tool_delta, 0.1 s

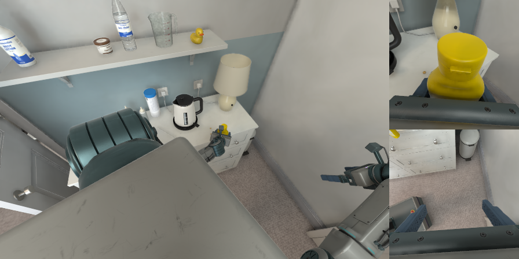R 564 570 235, -11 91 41, 96 0 27, 110. L 177 738 571, 32 45 83, 93 -1 -36, 67. Camera 1621, 0 78 63, 100 0 0

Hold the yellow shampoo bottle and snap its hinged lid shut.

R499500500500500500500 L501427508522500490492
